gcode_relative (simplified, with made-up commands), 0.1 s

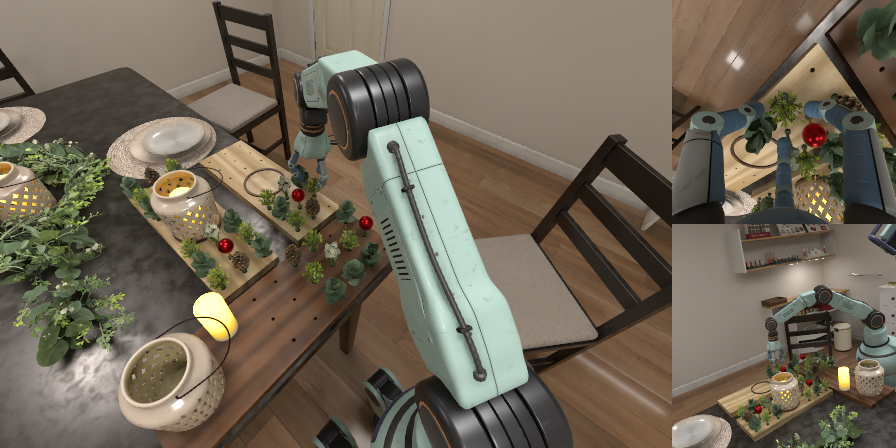R 566 -234 106, 4 3 -100, -34 94 1, 52, tips 0 -34 146, 30 17 146, -29 17 147. Base. Head -42 50. Camera 35 158 676, 48 -43 -76, -67 -74 0

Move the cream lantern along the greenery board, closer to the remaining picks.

G91 G1 X-4.4 Y8.8 Z19.0 A0.0 B-0.1 C-0.7 S66.2
M100 (thumb) 0.0 -9.0 0.0
M100 (index) 7.4 4.4 0.0
M100 (middle) -7.2 4.2 0.0
